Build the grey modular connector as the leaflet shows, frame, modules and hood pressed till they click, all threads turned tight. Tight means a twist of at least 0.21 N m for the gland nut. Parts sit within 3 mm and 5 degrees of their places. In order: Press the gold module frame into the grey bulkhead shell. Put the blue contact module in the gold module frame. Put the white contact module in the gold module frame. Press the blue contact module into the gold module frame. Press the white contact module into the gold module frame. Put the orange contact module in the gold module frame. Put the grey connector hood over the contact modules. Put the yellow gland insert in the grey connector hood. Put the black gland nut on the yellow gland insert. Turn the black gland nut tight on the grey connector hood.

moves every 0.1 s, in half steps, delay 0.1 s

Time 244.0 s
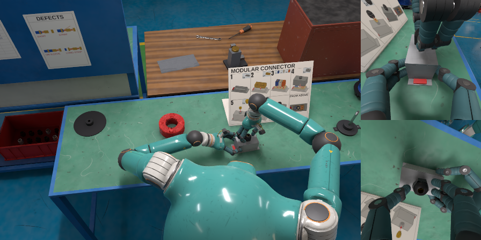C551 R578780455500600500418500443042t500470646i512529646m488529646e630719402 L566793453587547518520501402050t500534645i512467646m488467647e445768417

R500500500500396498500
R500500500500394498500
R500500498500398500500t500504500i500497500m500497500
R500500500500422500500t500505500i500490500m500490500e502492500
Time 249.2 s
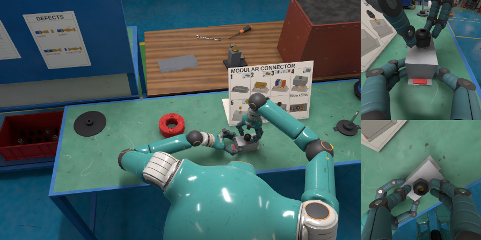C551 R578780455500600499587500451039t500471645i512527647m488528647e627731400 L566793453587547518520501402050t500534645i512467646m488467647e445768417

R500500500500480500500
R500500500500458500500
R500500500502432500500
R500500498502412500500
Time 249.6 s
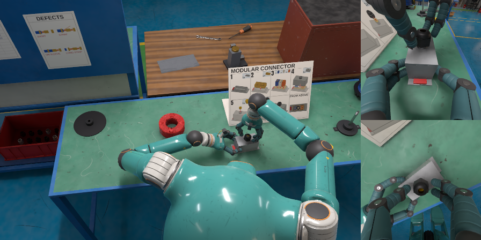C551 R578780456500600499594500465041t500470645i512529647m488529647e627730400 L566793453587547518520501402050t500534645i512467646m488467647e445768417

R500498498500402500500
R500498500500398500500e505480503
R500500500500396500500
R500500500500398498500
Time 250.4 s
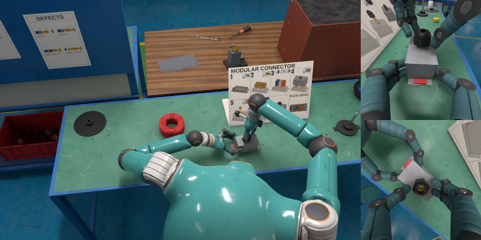C551 R578780455500600500544500590041t500470645i512529647m488529647e629725401 L566793453587547518520501402050t500534645i512467646m488467646e445768417

R500500500500396500500
R500498500500398500500
R500500498500398500500
R500500500500398500500
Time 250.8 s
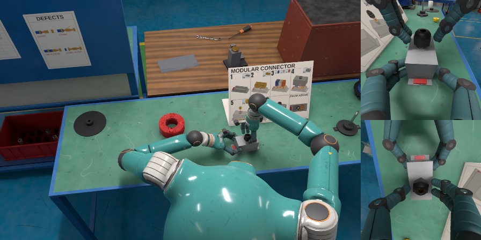C551 R578780455500600500470500595041t500470645i512529647m488529647e629723402 L566793453587547518520501402050t500534645i512467646m488467646e445768417

R500500500500398500500
R500498500500398500500
R500500500500398500500e500486500
R500500500500398500500
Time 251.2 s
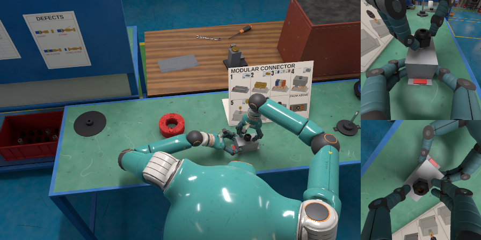C551 R578780455500600500412500548041t500470645i512529647m488529647e630722402 L566793453587547518520501402050t500534645i512467646m488467646e445768417

R500500500500398500500
R500502500500398500500
R500500500500398500500
R500498500500398500500
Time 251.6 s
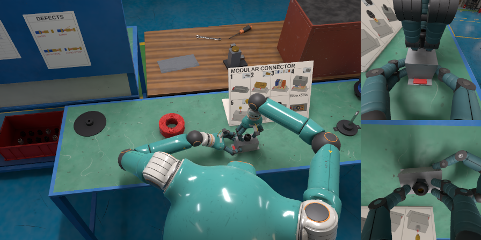C551 R578780455500600499404500474041t500470645i512529647m488529647e629720402 L566793453587547518520501402050t500534645i512467646m488467646e445768417

R500498500502398500500e502488501
R500500500502398500500
R500500500500398500500
R500500498500400500500t500502500i500498500m500497500
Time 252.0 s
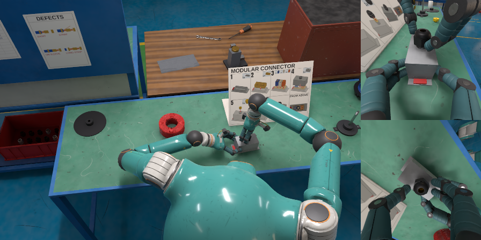C551 R578780456500600500449500414041t500470645i512529647m488529647e630718402 L566793453587547518520501402050t500534645i512467646m488467646e445768417

R500500500500422500500t500511500i500489500m500489500
R500500500500450500500t500508498i500494499m500494499
R500500500500476500500t500501500i500499500m500498500
Rt500503499i500498499m500497499
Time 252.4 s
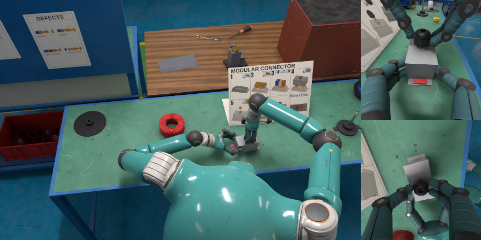C551 R578780456500600500504500400029t500477645i512522647m488523647e630718402 L566793453587547518520501402050t500534645i512467646m488467646e445768417

Rt500520493i500484495m500484495
R500500498500504500500t500534483i500473489m500473489
R500500498500520500500t500539477i500469486m500468485
R500500500500542500500t500537478i500471487m500469486e498496500
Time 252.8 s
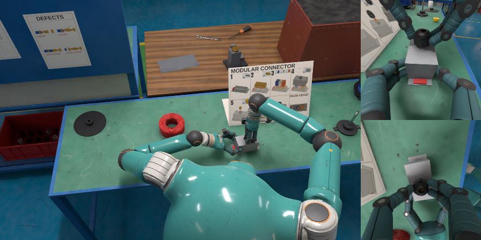C551 R578780455500600500506500400024t500479645i512520646m488521646e630718402 L566793453587547518520501402050t500534645i512467646m488467647e445768417

R500500500500570500500m500470486
R500498500500594500500t500536480
R500498500500604500500t500535480m500471487
R500498500500608500500
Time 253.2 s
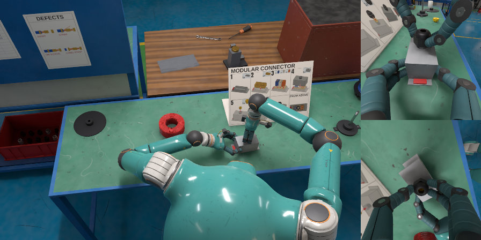C551 R578780455500600500459500409024t500480644i512520646m488520646e630718402 L566793453587547518520501402050t500534645i512467646m488467646e445768417

R500498500500608500500e500500502
R498498500500606500500
R498498500500606500500
R500498500500608500500i500472488
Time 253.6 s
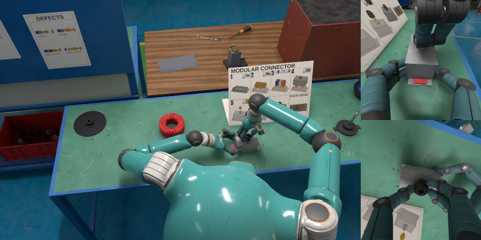C551 R578781455500600499406500467024t500479644i512520646m488520646e630719402 L566793453587547518520501402050t500534645i512467646m488467647e445768417

R500498500500610500500
R500498500500608500500
R500498500500608500500e498502500
R500498500500608500500
